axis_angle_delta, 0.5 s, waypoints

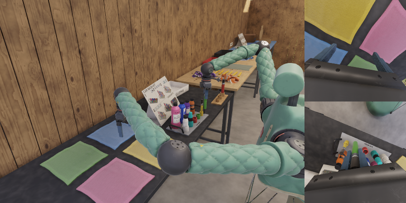R 494 -375 197, -1 -1 -100, -31 95 -1, 20. L 888 176 183, 0 0 -100, 0 100 0, 110. Base. Camera 401 1067 774, 31 -87 -39, -95 -32 -5

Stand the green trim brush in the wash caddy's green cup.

right position: 4.8 0.5 -3.9; rotation: 0.77 -0.62 0.16 0.9; gripper: 1.5
left position: -0.1 0.0 0.1; rotation: -0.73 -0.68 0.00 0.1
base: 0.0 0.0 0.0
